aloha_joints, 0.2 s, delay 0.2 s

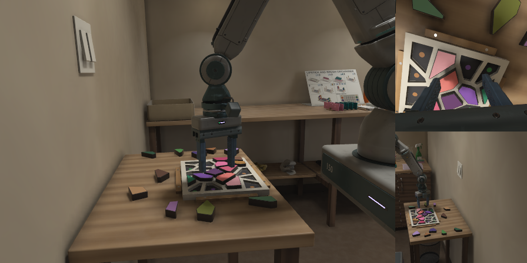R joints 6 24 0 126 -1 29 -120, 454 -43 67, 1 -1 -100, 91 43 0, 68. Torso joints 496. Base. Camera 494 641 288, 1 -98 -20, -100 0 -3
[0.102, 0.424, -0.001, 2.208, -0.019, 0.501, -2.096, 0.62, 0.496, 0.000, 0.000, 0.000]

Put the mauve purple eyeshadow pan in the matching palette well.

[-0.139, 0.549, -0.063, 1.966, 0.055, 0.627, -1.636, 0.62, 0.496, 0.000, 0.000, 0.001]
